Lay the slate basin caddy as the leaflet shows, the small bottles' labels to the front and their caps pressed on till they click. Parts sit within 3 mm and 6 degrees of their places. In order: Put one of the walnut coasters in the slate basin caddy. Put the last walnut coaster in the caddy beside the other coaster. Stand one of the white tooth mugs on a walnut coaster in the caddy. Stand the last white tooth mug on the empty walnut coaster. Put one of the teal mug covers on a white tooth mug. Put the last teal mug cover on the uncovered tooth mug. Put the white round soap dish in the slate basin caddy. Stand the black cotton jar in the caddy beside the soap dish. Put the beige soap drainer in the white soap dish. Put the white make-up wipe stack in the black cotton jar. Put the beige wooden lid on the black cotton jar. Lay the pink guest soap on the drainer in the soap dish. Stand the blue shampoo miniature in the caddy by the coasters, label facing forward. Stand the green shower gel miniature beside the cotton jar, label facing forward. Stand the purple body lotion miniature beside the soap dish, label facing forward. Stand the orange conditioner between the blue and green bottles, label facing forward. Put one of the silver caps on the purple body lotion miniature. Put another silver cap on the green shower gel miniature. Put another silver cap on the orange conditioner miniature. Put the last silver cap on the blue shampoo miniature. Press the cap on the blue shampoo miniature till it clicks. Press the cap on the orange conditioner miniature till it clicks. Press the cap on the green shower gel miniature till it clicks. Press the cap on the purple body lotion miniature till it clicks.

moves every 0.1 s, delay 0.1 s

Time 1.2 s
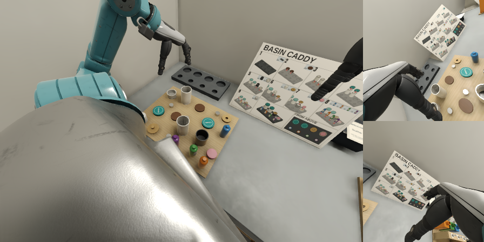C556 R581539305500600500583500555096t515488623i521606624m504606625e591506227 L498560356500600500417500445096t515512623i521394624m504394625e428564344

hold
R500501500 L500501500
Re500498499 Le498499496
Re500495498 Le497497493
Re499492498 Le496496491
Re499492498 Le496496490
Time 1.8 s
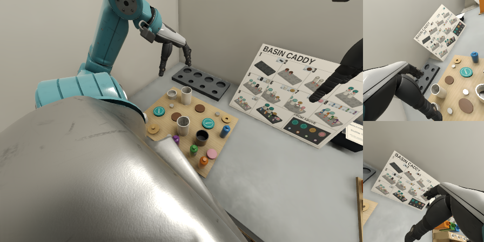C556 R581541306500600500583500555096t515488623i521606624m504606625e592506226 L498561356500600500417500445096t515512623i521394624m504394625e427565342

Re499492498 Le496495490
R500500500e499493498 L500500500e496495492
Re499495499 L500499500e498497495
L500499500e500499498
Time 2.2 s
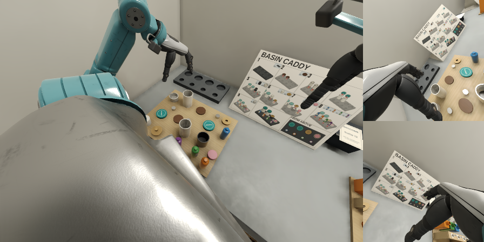C555 R581548304500600500583500556096t515488623i521606624m504606625e592510224 L497568354500600500417500444096t515512623i521394624m504394625e425570335

hold
hold
hold
R500499500
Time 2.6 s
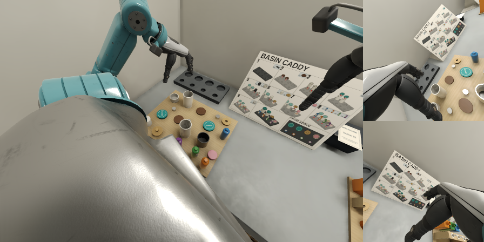C556 R582552302500600500583500556096t515488623i521606624m504606625e592514222 L498572352500600500417500444096t515512623i521394624m504394625e426573333

hold
R500500500500500501500
R500502499500499502500
R501504497501497504500e508511495
R502505495501496506500e511518493
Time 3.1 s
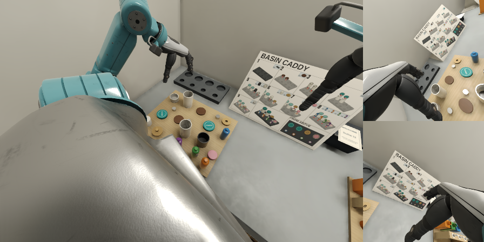C556 R582552302499600500583501556096t515488623i521606624m504606625e593514221 L498572352500600500417500444096t515512623i521394624m504394625e426573333

R504507493502495508500e514525490
R506509492503494510500e516530486
R509509489504494511500e516533483
R514511485504494511500e516539479
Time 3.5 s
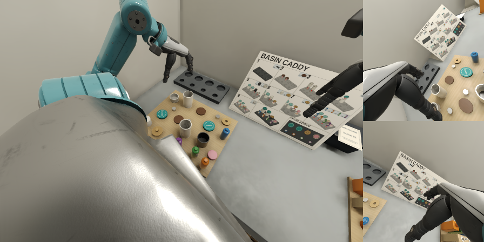C556 R583555299487599502578509562096t515488623i521606624m504606625e598524217 L498572352500600500417500444096t515512623i521394624m504394625e426573333

R519512481505495510500e515544474
R525514477506497509500e512547471
R531516472507498508500e509548466
R535519466507500507500e505548461 L500500500
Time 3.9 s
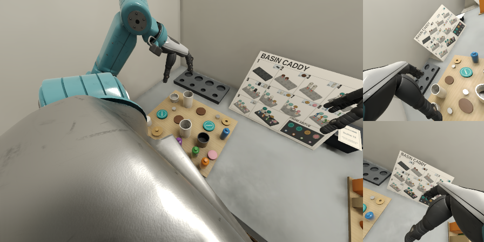C556 R591560290471595510571515569096t515488623i521606624m504606625e605542207 L498572352500600500417500444096t515512623i521394624m504394625e426573333

R539522460506502505500e500547457
R540524454505503502500e496543454
R540526448504504499500e492539451
R539526443502506497500e488534450
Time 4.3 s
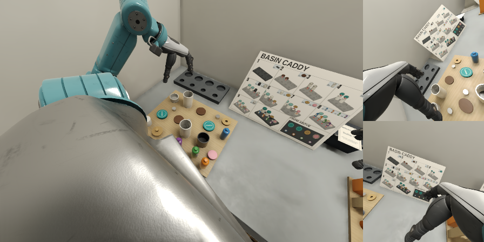C556 R607570273466592519572512569096t515488623i521606624m504606625e605562188 L498572352500600500417500444096t515512623i521394624m504394625e426573333

R537526440499506495500e484528450
R533524438497506492500e482521452
R528520437495506491500e481515453
R523516439493505491500e482509457
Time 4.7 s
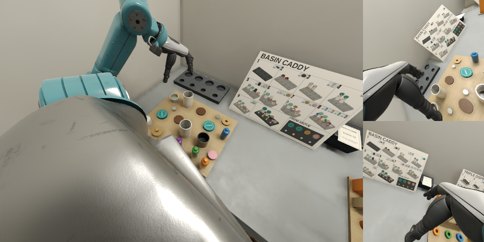C556 R623580247476595521578506562096t515488623i521606624m504606625e599574167 L498572352500600500417500444096t515512623i521394624m504394625e426573333

R519513443491504491500e483503461
R515509448491503491500e485499466
R511505455491502491500e486497471
R509502462491501492500e489496476
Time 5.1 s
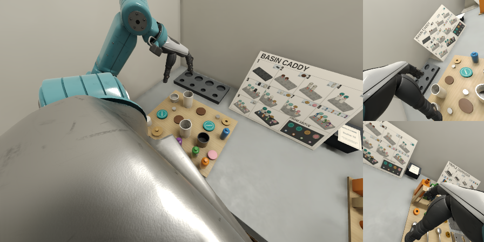C556 R631585223490599511582502557096t515488623i521606624m504606625e591576149 L498572352500600500417500444096t515512623i521394624m504394625e426574333

R507500470492501493500e491495481
R504500477494500495500e493496486
R503499485496500497500
R501499492498500498500
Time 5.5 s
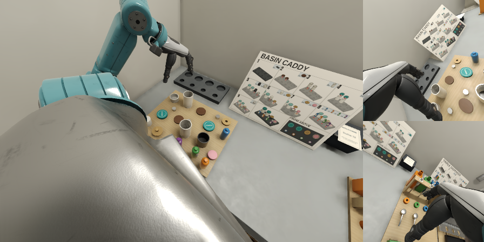C556 R634586212499600502583500556096t515488623i521606624m504606625e587575141 L498572352500600500417500444096t515512623i521394624m504394625e426573333

hold
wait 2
Lm500503500
Li498500500m500520498
Li496500500m500547483
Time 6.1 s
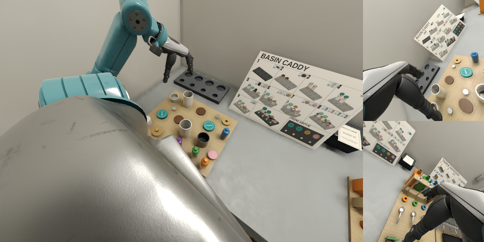C556 R634585209500600500583500556096t515488623i521606624m504606625e586574139 L498572352500600500417500444096t515512623i521394624m504394625e426573333

Li495500500m502556459
Lm502541454
Li498500500m502517466
hold
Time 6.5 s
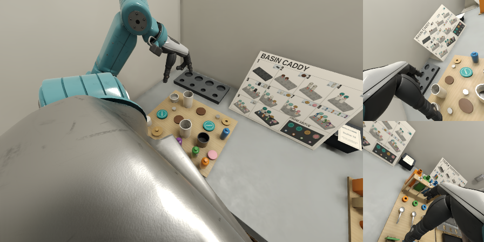C556 R634585209500600500583500556096t515488623i521606624m504606625e586574139 L498572352500600500417500444073t515512623i516395624m505453590e426573333

Lm500501495
Lt500499500i499501500
L500502500500503500500t500494501i499507501m500500499
L499504500500506500500t500489501i500511501e495501495
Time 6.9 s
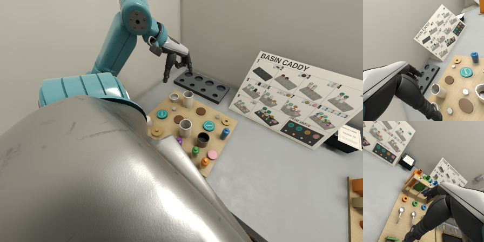C556 R634585209500600500583500556096t515488623i521606624m504606625e586574139 L498572352500600500417500444071t515512623i516395624m506457575e426573333

L496513502500510500500t500485501i500514501e489505488
L492524504500514500500t500491501i500507501e489514480
L489534505500515500500t500484501i500516501m500500499
L488540506500513500500t500498500i500503500m501500500
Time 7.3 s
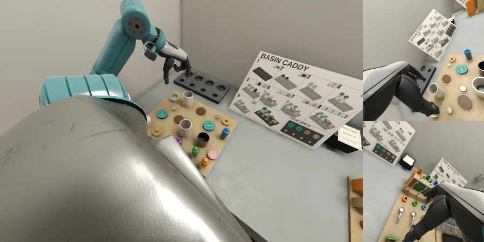C556 R634585209500600500583500556096t515488623i521606624m504606625e586574139 L497576352500600500412500453052t515499624i515408625m506456574e422576328

L487542505500511500500t500493500i500506500m500500499
L488539505500509500500t501476497i502521497m500500498
L491531504500507500500t500502500i500499500m500500501
L494521503500505500500t500507499i500493499m500500501
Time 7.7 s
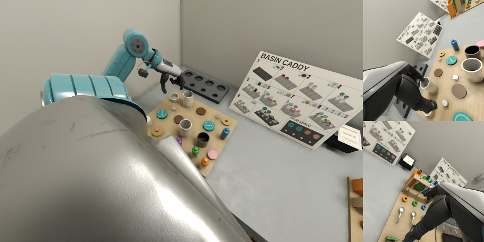C556 R634585209500600500583500556096t515488623i521606624m504606625e586574139 L491594355500600500404500472034t515487625i516420626m506456573e420586315

L496512501i499485500
hold
L500500500
hold
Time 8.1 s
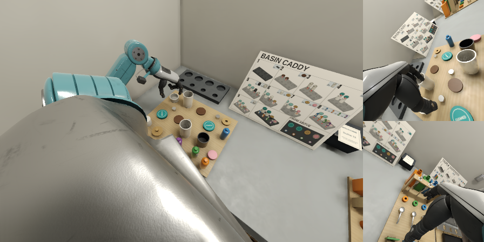C556 R634585209500600500583500556096t515488623i521606624m504606625e586574139 L489601355500600499403500476043t515493624i515413625m506456574e419588312

hold
hold
L503506495
L507514488
L511525480501500500500
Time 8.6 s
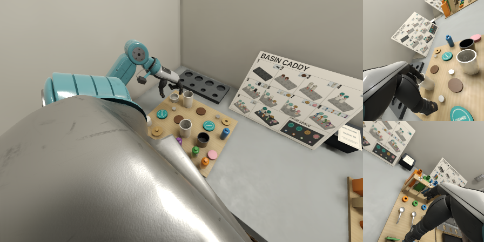C556 R634585209500600500583500556096t515488623i521606624m504606625e586574139 L490601355500600499403500476044t515494624i515413625m506456574e419588311

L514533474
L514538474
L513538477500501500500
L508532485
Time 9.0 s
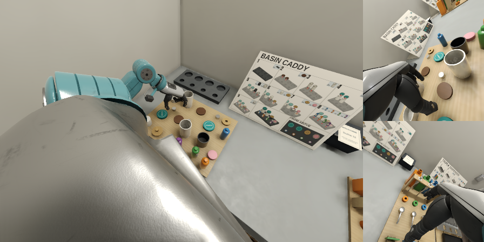C556 R634585209500600500583500556096t515488623i521606624m504606625e586574139 L495614345500600500403500476044t515494624i515413625m506456574e419593301

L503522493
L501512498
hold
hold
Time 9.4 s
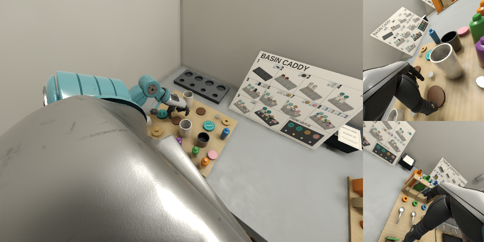C556 R634585209500600500583500556096t515488623i521606624m504606625e586574139 L497624341500600500403500477044t515494624i515413625m506456574e420595295

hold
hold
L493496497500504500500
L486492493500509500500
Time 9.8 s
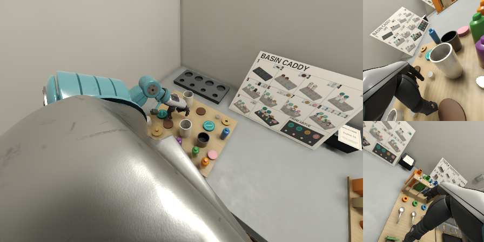C556 R634585209500600500583500556096t515488623i521606624m504606625e586574139 L497624341500600500403500477044t515494624i515413625m506456574e420595295

L480490490500513500500
L477491488500516501500
L479495489500518501500
L484500492500517500500
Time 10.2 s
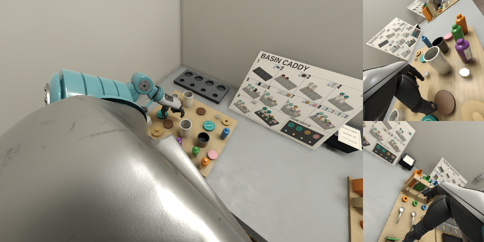C556 R634585209500600500583500556096t515488623i521606624m504606625e586574139 L490621337500600501400500494044t515494624i515413625m506456574e413590294

L490508495499511500500
L494513497e501502493
L497511498
hold
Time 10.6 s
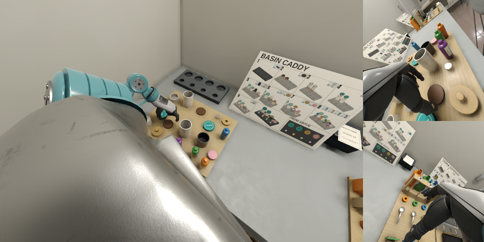C556 R634585209500600500583500556096t515488623i521606624m504606625e586574139 L485623335500600500401500511044t515494624i515413625m506456574e411587293

R500501500
hold
hold
L499505500
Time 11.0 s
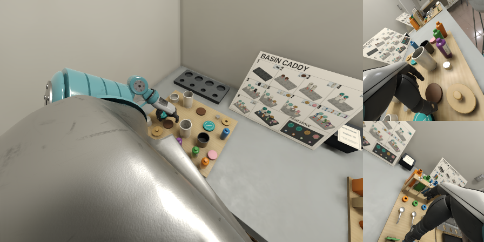C556 R634586209500600500583500556096t515488623i521606624m504606625e586574139 L484625335500600500401500511044t515494624i515413625m506456574e411588292

L497510499
L497512499
L499511500t500496500i500503500
L500509500t500494500i500506500
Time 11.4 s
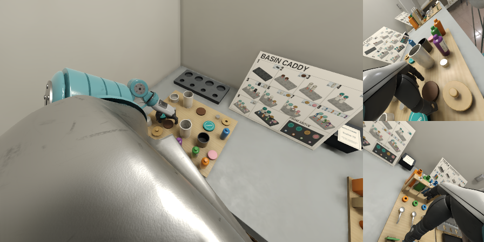C556 R634586209500600500583500556096t515488623i521606624m504606625e586574139 L484628334500600500401500511044t515494624i515413625m506456574e411588290

L500506500t500494500
Lt500494500i500505500
Li500505500
Lt500496500i500505500
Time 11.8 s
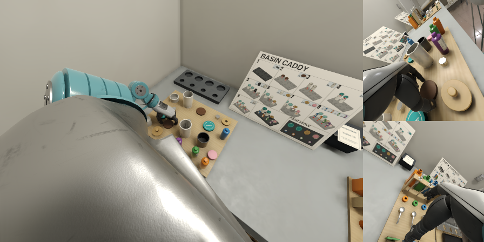C556 R634586210500600500583500556096t515488623i521606624m504606625e586574139 L484630334500600500401500511035t515487624i515417625m506456574e411589290

Li500505500
Lt500497500i500505500
Lt500497500i500505500
Lt500501500i500501500
Lt500497500i501505500m500500499
Lt500494500i501507500m500500497
hold
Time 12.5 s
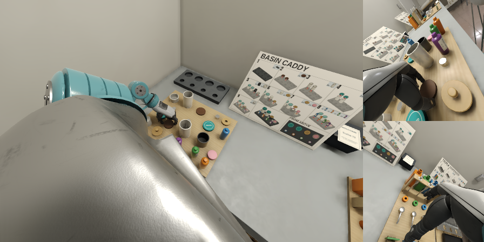C556 R634586210500600500583500556096t515488623i521606624m504606625e586574139 L484630334500600500401500511032t515485624i515420625m506456574e411589289

L500500500i501507500m500500497
L500493500t501494499i501508499m500500497
L500484500m500500497
L500473501t500493499m500500497
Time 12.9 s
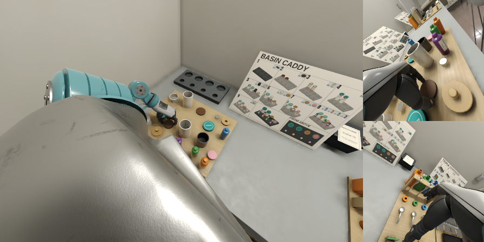C556 R634586210500600500583500556096t515488623i521606624m504606625e586574139 L484629334500600500401500511030t515484624i515421626m506456570e411589290

L501465501
L504463504m500500497
L508464508
L513468513500497500500
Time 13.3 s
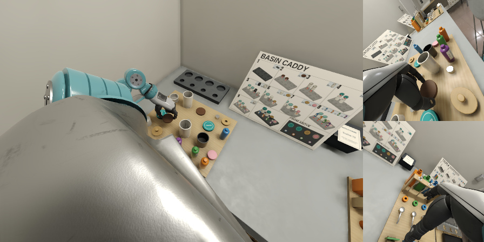C556 R634586209500600500583500556096t515488623i521606624m504606625e586574139 L484616335500600500401500511030t515484624i515422625m506456567e410586295

L517473516500492500500
L521479520500487500500
L524484524500484500500
L528490529500482500500
